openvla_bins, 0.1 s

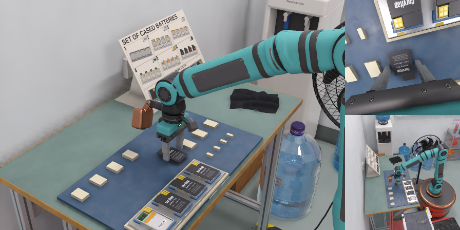R 2 115 1379, 0 85 52, -57 43 -70, 64. Camera 863, 0 -85 -53

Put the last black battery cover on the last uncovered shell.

128 128 128 128 128 128 117
